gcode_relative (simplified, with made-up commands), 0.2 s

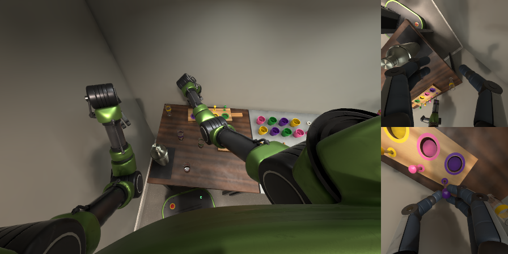R 708 -216 112, 0 0 -100, -34 94 0, 5, tips 0 -11 145, 12 13 146, -12 9 146. L 536 200 322, 0 0 -100, 90 43 1, 56, tips 0 37 146, 12 -35 146, -12 -35 146. Base. Head -15 60. Camera 99 -18 884, 48 -13 -87, -27 -96 0

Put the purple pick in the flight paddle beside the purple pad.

T1 G91 G1 X-0.5 Y0.1 Z-7.8 A0.0 B0.0 C0.0 S0.0
T2 G91 G1 X0.0 Y0.0 Z0.0 A0.0 B0.0 C0.0 S55.9
